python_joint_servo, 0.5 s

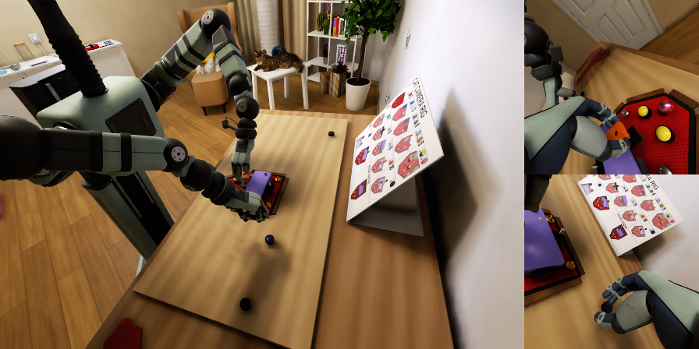R joints 128 27 43 112 34 11 -30, 530 -110 78, 0 0 -100, 94 34 0, 21, tips 12 22 105, 20 56 105, 5 57 106, -8 34 55. L joints 130 24 36 111 5 -23 -82, 440 41 83, 0 0 -100, -6 100 0, 25, tips 13 -20 105, 20 -56 106, 5 -58 105, -8 -34 52. Torso joints 652. Base. Camera 743 -467 590, -32 68 -66, 94 32 -11
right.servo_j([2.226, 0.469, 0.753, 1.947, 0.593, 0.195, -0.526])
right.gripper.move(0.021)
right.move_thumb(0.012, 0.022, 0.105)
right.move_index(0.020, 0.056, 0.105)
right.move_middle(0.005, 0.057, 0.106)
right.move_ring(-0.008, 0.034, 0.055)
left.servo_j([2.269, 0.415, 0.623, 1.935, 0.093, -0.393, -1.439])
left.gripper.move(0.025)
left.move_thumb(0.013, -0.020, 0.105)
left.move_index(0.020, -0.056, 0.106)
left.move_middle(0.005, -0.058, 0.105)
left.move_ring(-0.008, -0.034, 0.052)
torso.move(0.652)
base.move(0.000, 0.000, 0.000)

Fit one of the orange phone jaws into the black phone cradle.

right.move_middle(0.005, 0.056, 0.106)
left.servo_j([2.257, 0.409, 0.627, 1.931, 0.094, -0.386, -1.420])
left.gripper.move(0.010)
left.move_thumb(0.014, -0.023, 0.105)
left.move_index(0.020, -0.053, 0.105)
left.move_middle(0.005, -0.056, 0.105)
